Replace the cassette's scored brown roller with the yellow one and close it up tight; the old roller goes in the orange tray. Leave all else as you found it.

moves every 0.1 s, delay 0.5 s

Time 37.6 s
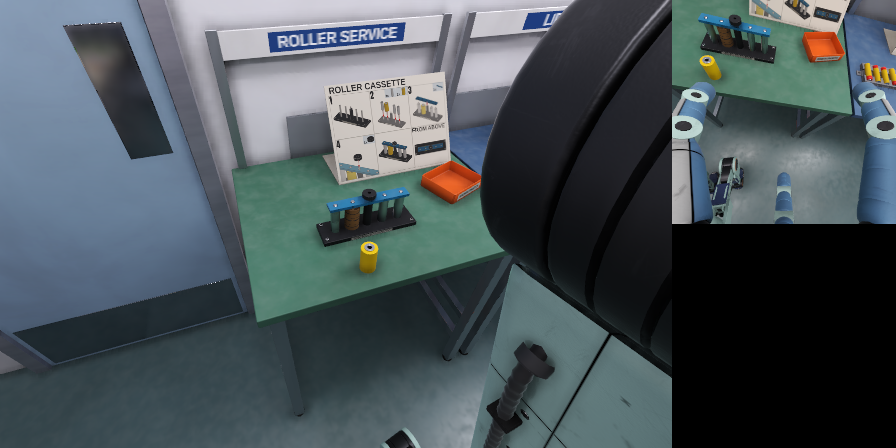C543 R590583340479565573597523508142t500418647i571541647m429541647e527510269

hold
B500499499
B501495497
B502490494
B502485490
B502480487
B503476485
B504473483
B504470480
B504467479
B504464477
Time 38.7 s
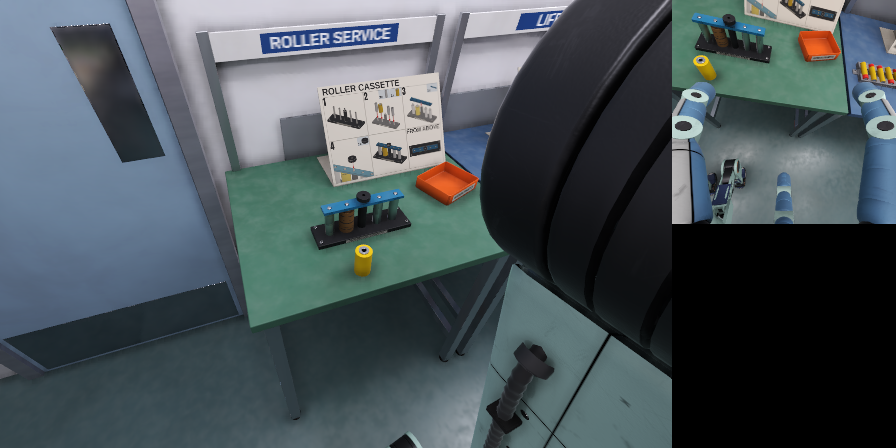C543 R590583340479565573597523508142t500418647i571541647m429541647e528510270

B505463476
B505463476
B505463477
B505464477
B504466478
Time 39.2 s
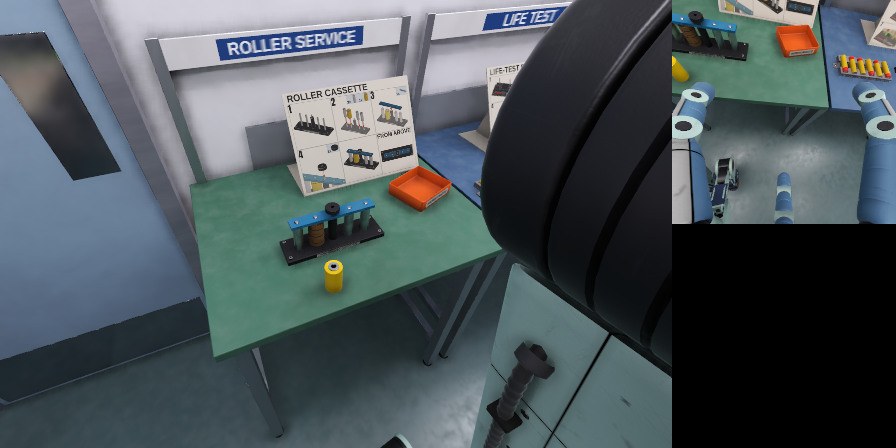C543 R590583340479565573597523508142t500418647i571541647m429541647e529510270

B504468479
B504470481
B503473483
B503477485
B503482488
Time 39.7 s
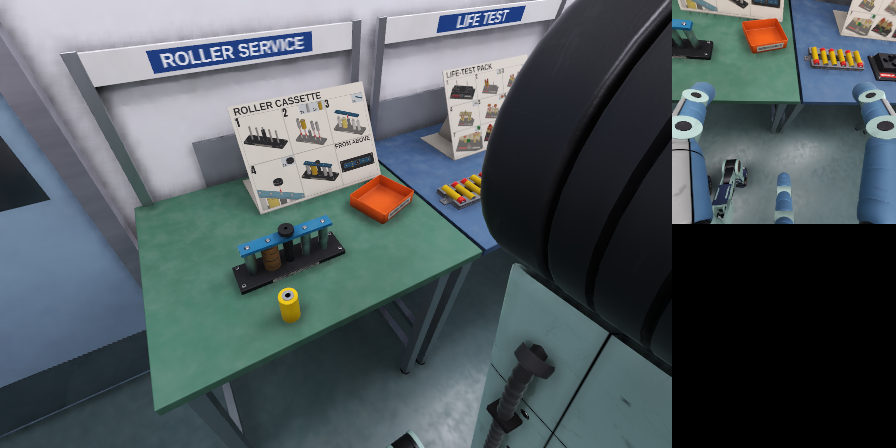C543 R590583340479565573597523508142t500418647i571541647m429541647e528510270

B502487491
B501491494
hold
hold
hold
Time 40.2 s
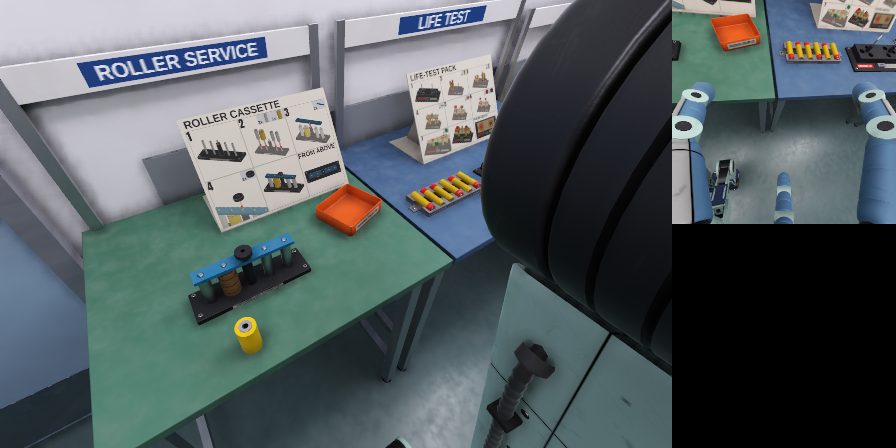C543 R590583340479565573597523508142t500418647i571541647m429541647e527510269

hold
hold
R496502504498499502500t500503500i497498500m503498500
R490504508495498505500t500512500i490494500m510494500
R483507513491498508500i490494500m510494500
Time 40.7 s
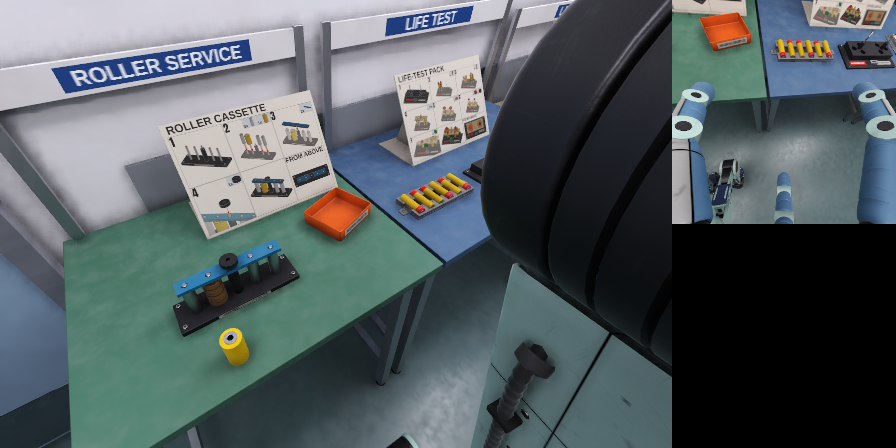C543 R590583340479565573597523508142t500418647i571541647m429541647e527510269

R478509518487497510500t500510499i491495499m509495499
R474509520485497511500t500506500i491495500m509495500
R473510519485497510500t500505500i490495500m510495500
R470511519484497508500t500505500i490494500m510494500
R469511519483498507500t500507500i490494500m510494500
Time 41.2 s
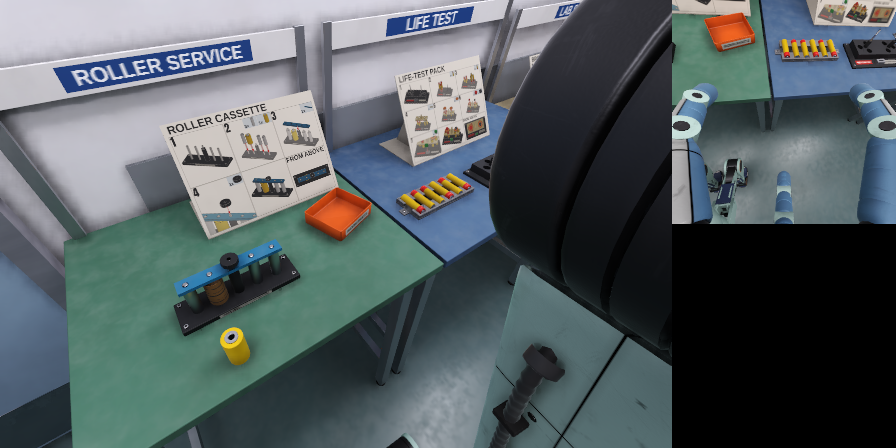C543 R588584342476567570596526509137t500423647i566538647m434538647e528510269

R467511518483499506500t500508500i490494500m510494500
R465511518482499504500t500508500i490494500m510494500
R462511518482499502500t500508500i490494500m510494500
R460512518482500501500t500509500i490494500m510494500
R457512517482501498500t500509500i491495500m509495500
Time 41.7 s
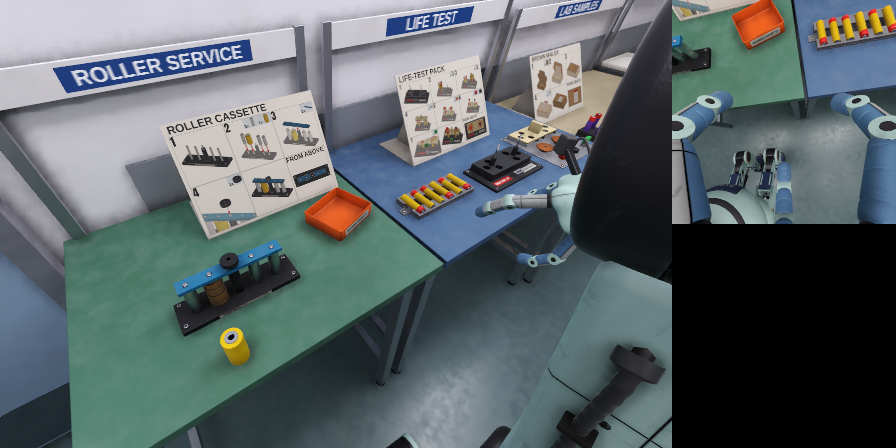C543 R572590352458579545589546502102t500437647i549528647m451528647e536509273

R453511516483501496500t500511500i495497500m505497500
R449509516484502494500t500512500i496498500m504498500
R447508514485503493500t500505500
R445506512488503491500t500511497i484491494m516491494
R444505509490503490500t500504500i499500500m501500500
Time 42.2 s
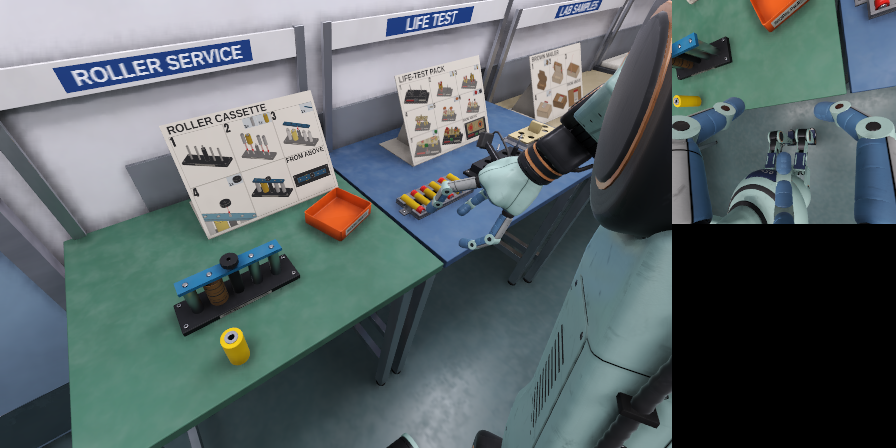C543 R551597361455588516587548486070t500450647i534520647m466520647e540511281

R444505506493504490500t500512497i488493495m512493495
R444505505495504491500t500499501i507504502m493504502
R444504502497504491500
R444504499498504491500
R443504496500505491500i504502501
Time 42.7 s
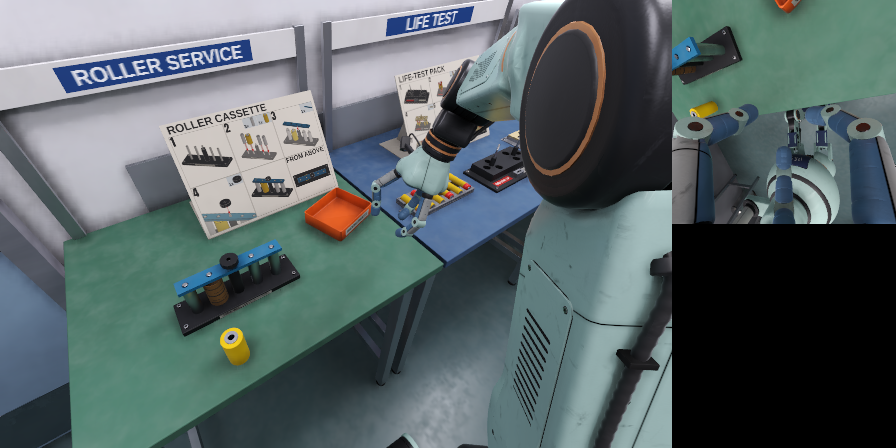C543 R526601368466594494591531472049t500463646i526515646m474515646e538514290

R444505494502505492500
R444505491503504494500
R445505489504504494500
R446504486504505495500
R447504484505505496500
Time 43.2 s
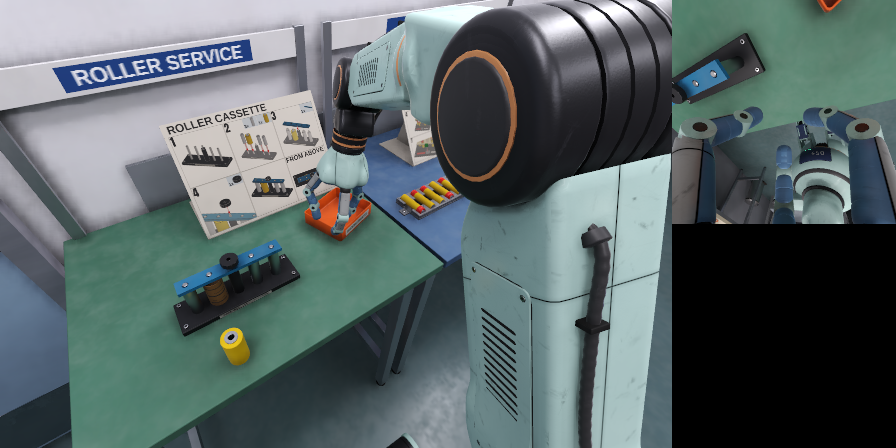C543 R493604369486598486593508463050t500466646i528516646m472516646e527519299

R451504483505504498500
R458504483505504499500
R469503486504503499500
R481502492
R491501497501501500500
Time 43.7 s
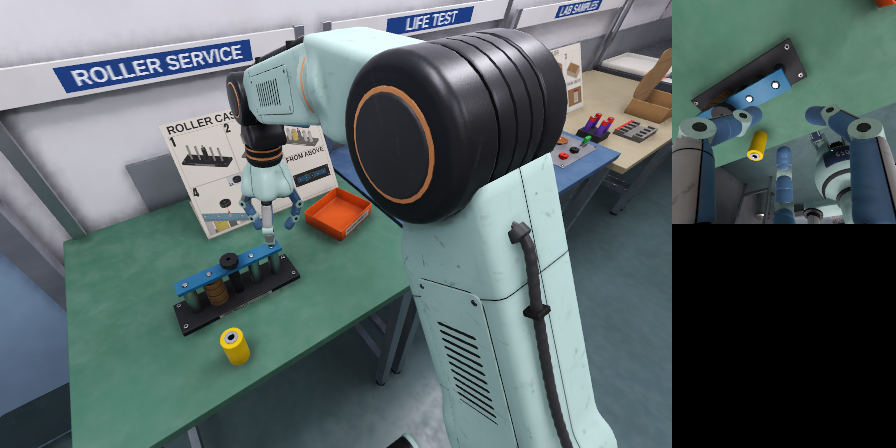C543 R466606364497600492590499456051t500466646i529517646m471517646e517523301

R498500499
hold
hold
R500509502
R500518503t500506499i492496498m507496498
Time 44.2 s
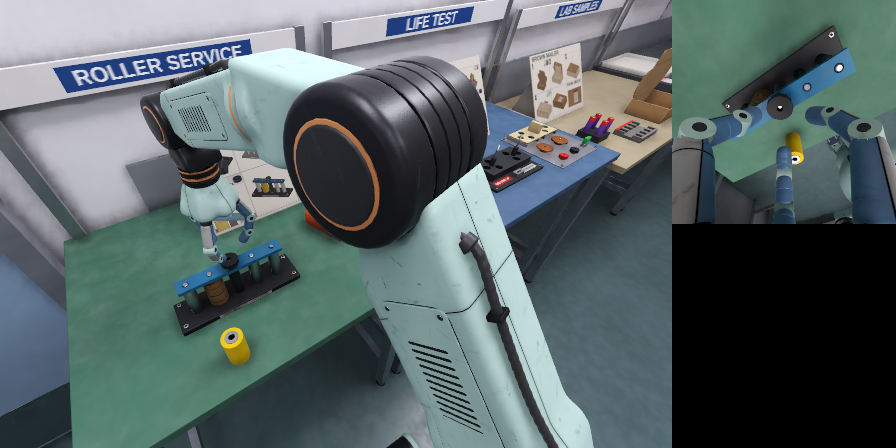C543 R446608357500600500587500451051t500466646i529517646m471517646e507526299

R501523503500499500500t500502500i499499500m501499500
R500522502t500508498i489494497m510494497
R500518501t500499501i503501501m498501501
R500514500
R500508500t500496501
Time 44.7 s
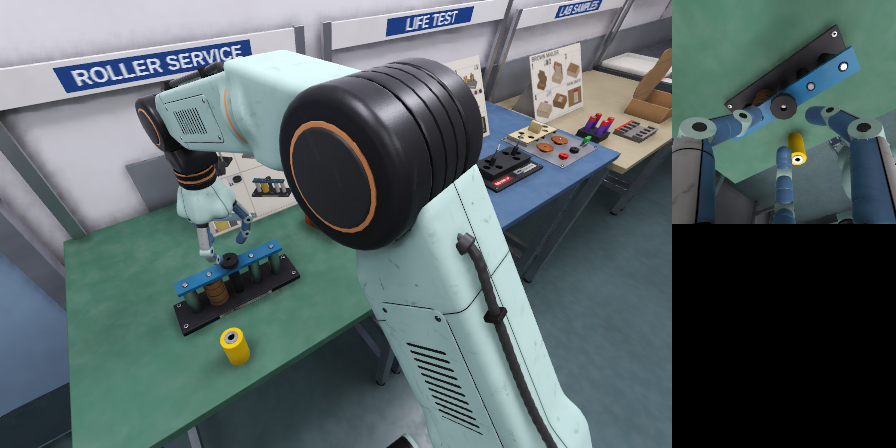C543 R446609357500600500587500450051t500466646i529517646m471517646e507526300

hold
Ri501501500
Rt500505500i496498500m504498500
Rt500505500
Rt500505500i496498500m504498500
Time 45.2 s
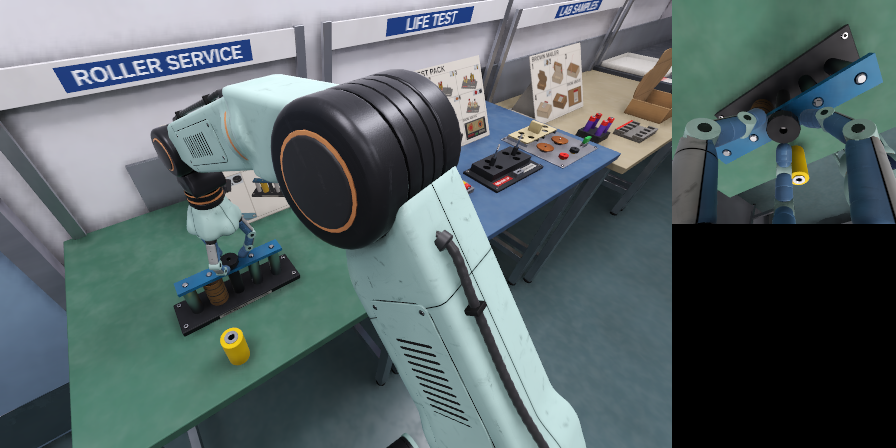C543 R446620358500600500587500451043t500470646i525514646m475514646e505529302

Rt500505500i496498500m504498500
Rt500505500i496498500m504498500
Rt500505500i496498500m504498500
Rt500499500i496498500m499500500
Rt500501500i499500500m501499500
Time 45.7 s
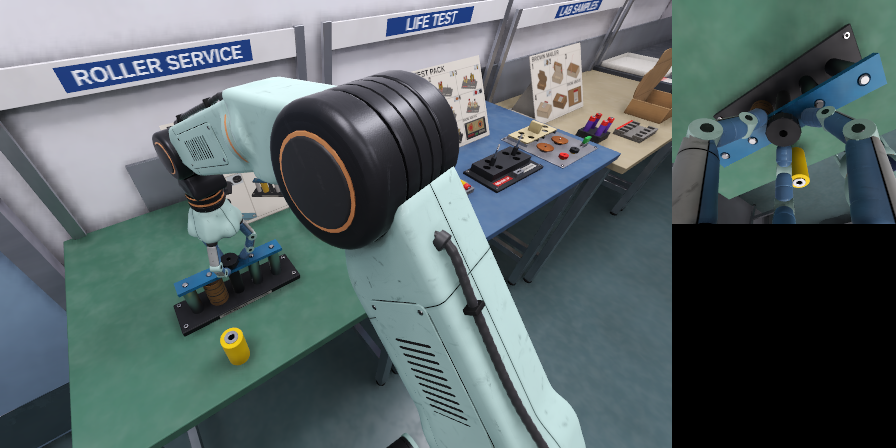C543 R446621358500600500587500451039t500473646i524514646m477514646e505529302

Rt500510496i489494495m512493495
Rt500518492i481489489m521488489
Rt500519492i480488489m521488489
Rt500517492m520488489
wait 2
R500500500499477500500
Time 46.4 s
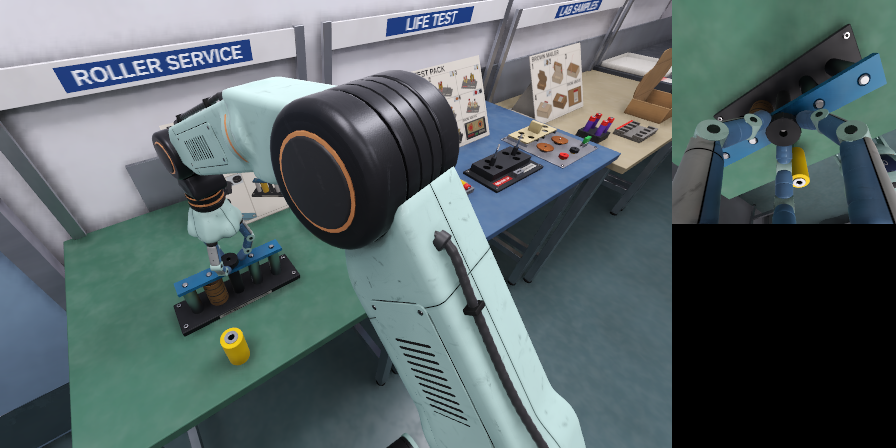C543 R446621358500600500587500451029t500477646i519511646m480512646e505529302

R500500500499454500500
R500499500500445501500t500518492i480488489m522487488
R500499499500444501500t500520490i478486486m524486485
R500500499500445500500t500522489i475484484m527484483
R500500499500445500500t500523488i474484483m528484482
R500499499500444500500
R500499499499444500500
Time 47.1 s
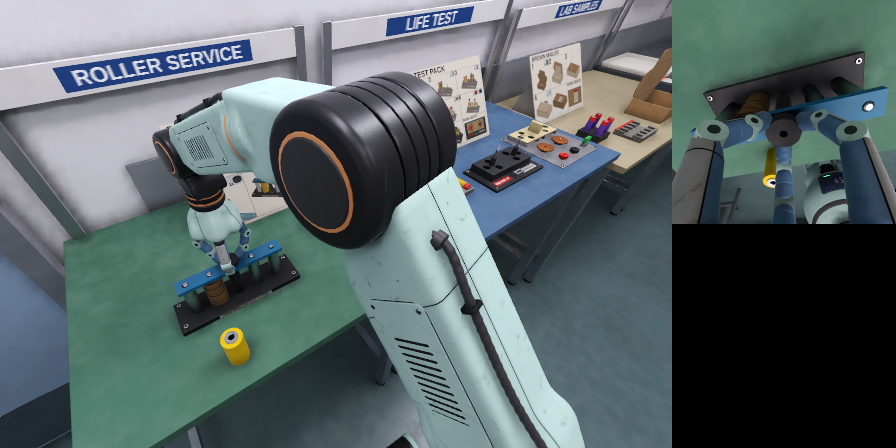C543 R446621358500600500600500503029t500478646i519511646m480512646e505529302

R501499499499445500500
R501499499500444500500
R501499499500445500500
R501499499499445500500
R501499499499444500500
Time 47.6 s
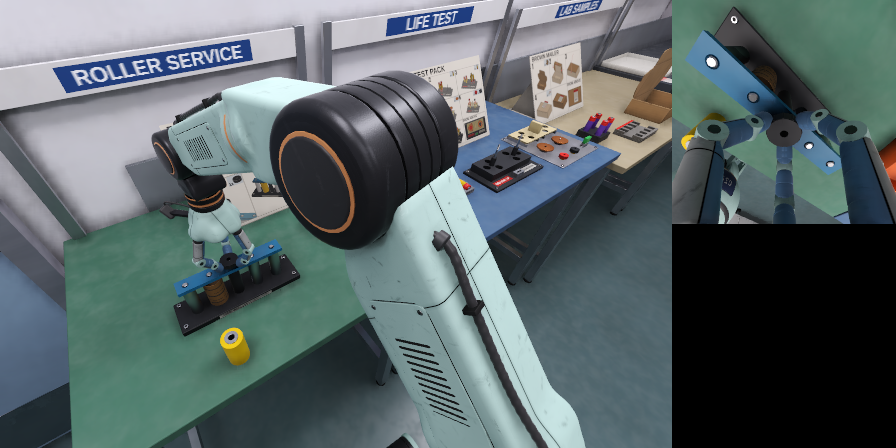C543 R445621358500600500557500582028t500478646i519511646m481512646e505529302

R502499499500444500500
R502499499500445500500
R501499499500445500500
R501499500500445500500
R502499500500446500500
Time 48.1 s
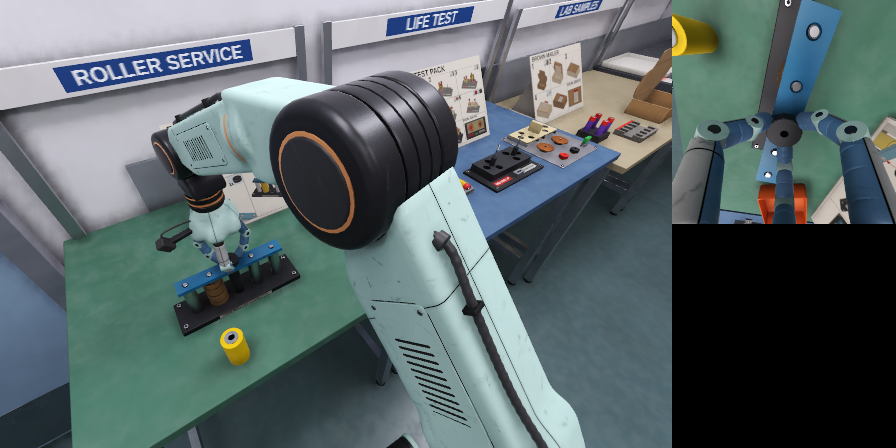C543 R446621358500600500458500591028t500478646i519512646m481512646e505529302

R502499500500445500500
R501499500500445499500
R501499500500444499500
R501499500500445500500
R501499500500444500500
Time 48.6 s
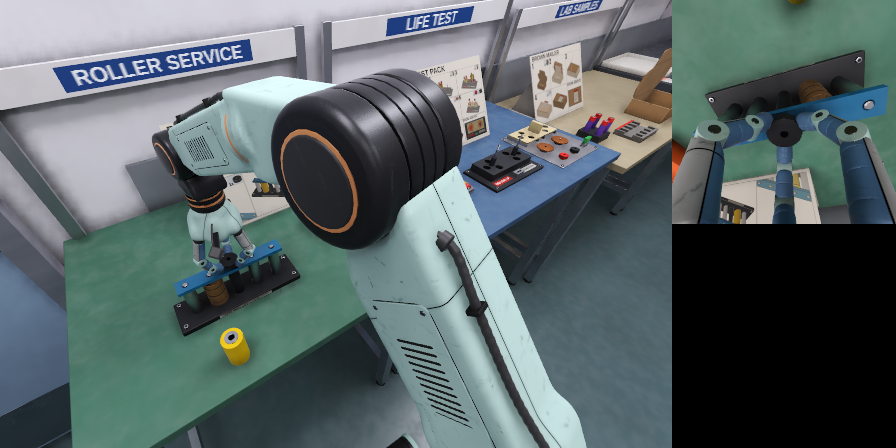C543 R446621358500600501400500499028t500479646i519512646m480512646e506528301

R501499501500444500500t500522489i475482483m528483482
R501499501500445500500
R501499500500444500500
R501499500500444500500
R500499501500449500500t500517492i480487488m522487487
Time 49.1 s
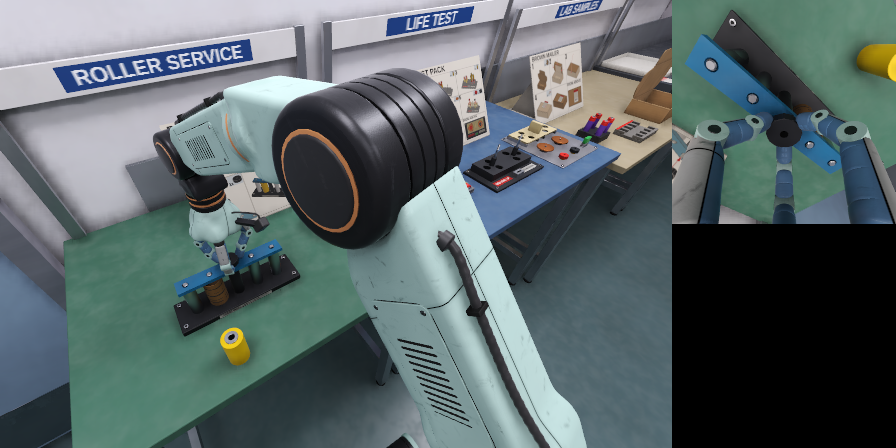C543 R446621358499600501441500419028t500478646i518512646m480512646e506528301

R500499501500468500500t500506498i493495497m508496497
R501500500500488500500t500499500i501501500m499501500
Rt500497500i503501500m498502500
R500500500t500496500i504502500m497503500
Rt500495500i506503500m496503500
